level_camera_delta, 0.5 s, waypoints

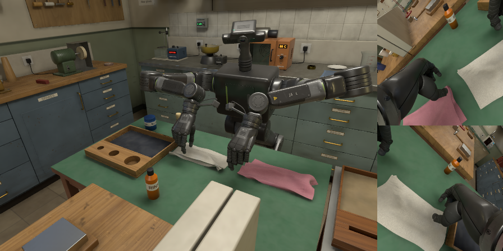R -27 502 812, 1 100 1, -49 1 -87, 23, tips 15 20 124, 16 73 126, 6 44 74, -10 40 66, -21 39 59. L 146 502 692, 0 100 1, 65 -1 76, 23, tips 15 -21 125, 15 -73 125, 6 -44 74, -10 -40 66, -21 -39 59. Base. Camera 556, -2 45 90, 100 5 0

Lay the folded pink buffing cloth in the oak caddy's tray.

R675506389501498500501t500500500i500500500m500500500r500500500l500500500 L669506396501498499501t500500500i500500500m500500500r500500500l500500500 B500500500
